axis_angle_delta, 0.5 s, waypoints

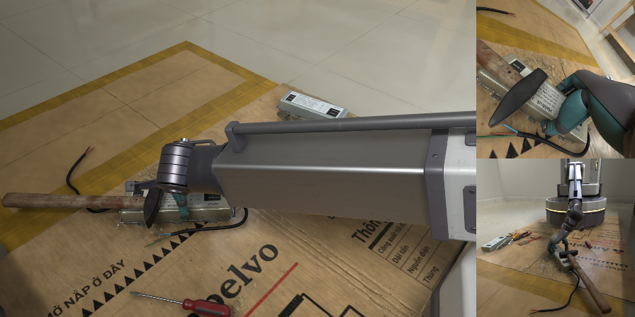R 773 130 38, -1 1 -100, 73 -68 -1, 64, tips 16 8 122, 21 89 123, 4 86 123, -13 86 120, -28 91 104. Camera 325 434 655, 51 -53 -68, -72 -69 0

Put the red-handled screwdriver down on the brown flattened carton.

position: -1.5 0.0 0.0; rotation: -0.40 0.11 -0.91 0.4; gripper: 4.9; thumb: 0.1 2.8 -0.5; index: 0.0 -1.5 0.1; middle: 0.0 -1.1 -0.1; ring: 0.0 -0.4 0.0; little: 0.0 0.5 -0.2
